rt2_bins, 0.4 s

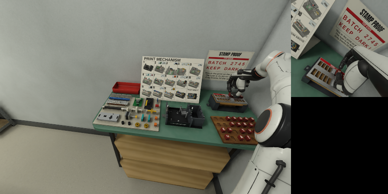R 768 -179 95, 0 0 -100, 99 15 0, 6, tips 24 48 154, 25 84 156, 9 64 89, -14 61 80, -31 59 73. Base. Camera 25 180 535, 77 22 -60, 28 -96 0

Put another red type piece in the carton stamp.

0 127 127 126 128 128 124 255 128 128 128 128 128 128 128 128 128 128 128 128 128 128 128 128 128 128
